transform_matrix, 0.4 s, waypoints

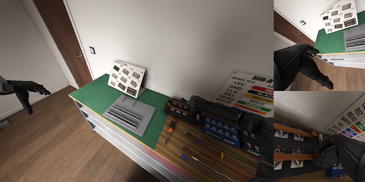R 499 -488 81, 0 0 -100, 32 -95 0, 13, tips 11 26 104, 20 52 105, 5 51 106, -8 36 47, -18 35 43. L 424 330 405, 0 0 -100, -100 0 0, 81, tips 13 10 103, 18 -89 104, 3 -90 105, -11 -90 102, -24 -88 86. Base. Camera 136 -12 663, 75 -10 -65, -13 -99 0
right matrix: 0.948 0.320 0.002 0.499 0.320 -0.948 -0.003 -0.488 0.001 0.003 -1.000 0.081; gripper: 0.013; thumb: 0.011 0.026 0.104; index: 0.020 0.052 0.105; middle: 0.005 0.051 0.106; ring: -0.008 0.036 0.047; little: -0.018 0.035 0.043
left matrix: 0.000 -1.000 -0.002 0.424 -1.000 0.000 0.001 0.330 -0.001 0.002 -1.000 0.405; gripper: 0.081; thumb: 0.013 0.010 0.103; index: 0.018 -0.089 0.104; middle: 0.003 -0.090 0.105; ring: -0.011 -0.090 0.102; little: -0.024 -0.088 0.086
base: 0.000 0.000 0.000

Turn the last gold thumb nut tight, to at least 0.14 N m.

right matrix: 0.897 0.442 0.001 0.500 0.442 -0.897 -0.003 -0.488 0.000 0.003 -1.000 0.081; gripper: 0.012; thumb: 0.011 0.025 0.104; index: 0.020 0.053 0.105; middle: 0.005 0.052 0.106; ring: -0.008 0.035 0.048; little: -0.018 0.034 0.044
left matrix: 0.000 -1.000 -0.002 0.425 -1.000 0.000 0.000 0.331 0.000 0.002 -1.000 0.404
